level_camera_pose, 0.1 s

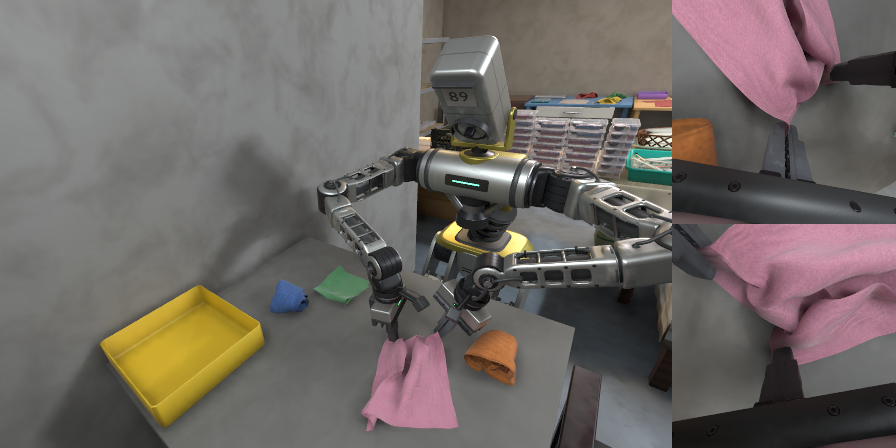R 88 617 586, 8 100 -4, -48 0 -88, 0. L 198 596 571, -35 92 18, -49 -35 80, 2. Base. Camera 637, -4 45 89, 100 8 0
R522654396508600496452500412000 L549649393465592518451465580002 B500500500

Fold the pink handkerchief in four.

R522655396 L549649393465592518451465580003
